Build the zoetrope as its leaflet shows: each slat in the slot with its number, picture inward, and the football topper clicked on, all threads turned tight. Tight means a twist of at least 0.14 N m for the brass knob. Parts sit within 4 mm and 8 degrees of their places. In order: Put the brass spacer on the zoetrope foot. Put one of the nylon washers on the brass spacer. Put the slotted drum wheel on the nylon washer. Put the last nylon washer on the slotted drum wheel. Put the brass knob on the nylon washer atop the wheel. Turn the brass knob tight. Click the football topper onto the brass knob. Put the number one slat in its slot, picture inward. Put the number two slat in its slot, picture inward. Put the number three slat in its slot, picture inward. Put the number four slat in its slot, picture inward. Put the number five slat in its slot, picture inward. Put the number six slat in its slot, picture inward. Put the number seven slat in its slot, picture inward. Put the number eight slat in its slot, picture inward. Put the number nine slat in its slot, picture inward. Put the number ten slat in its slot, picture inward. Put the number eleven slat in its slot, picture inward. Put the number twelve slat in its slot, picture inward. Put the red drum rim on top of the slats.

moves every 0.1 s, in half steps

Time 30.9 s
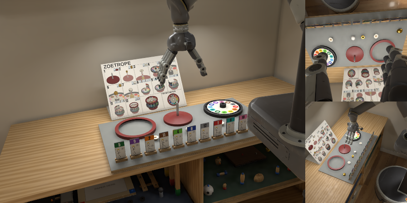C523 R525592525500600500401500483152t500408676i530590678m500590678r470590678e580473459

hold
B505500500
B516500500
B526500500
B525500500
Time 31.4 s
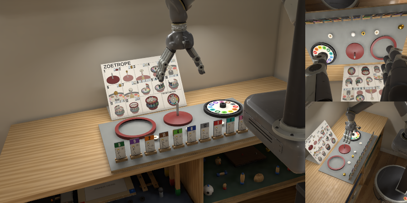C523 R524592533500600500401500483152t500408676i530590678m500590678r470590678e579473466

B514500500
hold
hold
hold
hold
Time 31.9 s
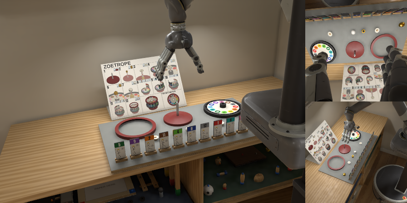C523 R523592535500600500401500483152t500408676i530590678m500590678r470590678e579473469

hold
hold
Ri500502499r500502499
Ri500509496r500509496
Ri500517491r500517491
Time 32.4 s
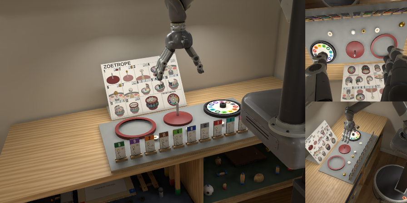C523 R523592535500600500401500483152t500408676i530595676m500590678r470595676e579473469

Ri500523488r500523488
Ri500520488r500520488
Ri500516489r500516489
Ri500510491r500510491
Ri500509492r500509492
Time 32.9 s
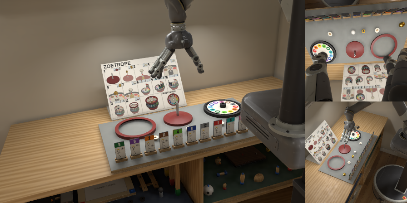C523 R523592535500600500401500483152t500407676i530619662m500590678r470619662e579473469

Ri500505496r500505496
R498506499500502500500t500507500i500505496m500494500r500505496
R498518496497508500500t500512500m500488500
R497530492494514500500t500511500m500489500
R495540490494520500500t500509499m500490499
